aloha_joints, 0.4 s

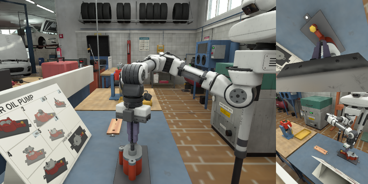R joints 33 108 -88 109 108 -85 5, 668 182 87, 0 0 -100, -94 34 0, 8. Torso joints 533. Base. Camera 605 741 383, 8 -97 -23, -100 -8 0
[0.583, 1.891, -1.544, 1.909, 1.879, -1.486, 0.094, 0.07, 0.533, 0.000, 0.000, 0.000]

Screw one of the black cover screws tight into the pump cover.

[0.582, 1.892, -1.548, 1.904, 1.882, -1.485, 1.017, 0.05, 0.533, 0.000, 0.000, 0.000]
